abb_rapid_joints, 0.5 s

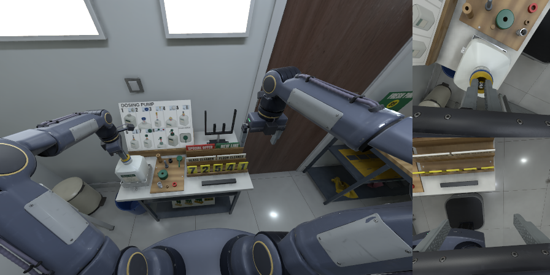R joints 3 2 17 93 -20 90 15, 377 -237 1180, 0 0 -100, 0 -100 0, 110. L joints 17 28 8 82 -25 68 -70, 505 345 1015, 0 0 -100, -94 -34 0, 11. Torso joints 537. Base. Camera 53 -9 1553, 70 -8 -71, -11 -99 0
T_ROB_R: MoveAbsJ [3.0,2.3,17.0,93.0,-20.1,89.8,15.1], vmax, fine, tool0;
T_ROB_R: g_MoveTo 110.0;
T_ROB_L: MoveAbsJ [16.5,27.9,8.5,82.5,-25.5,68.4,-69.8], vmax, fine, tool0;
T_ROB_L: g_MoveTo 10.5;
Set_torso [536.5];
Set_base [0.0,0.0,0.0];

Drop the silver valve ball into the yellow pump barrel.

T_ROB_L: MoveAbsJ [16.5,28.0,8.5,82.4,-25.5,68.5,-69.8], vmax, fine, tool0;
T_ROB_L: g_MoveTo 22.5;
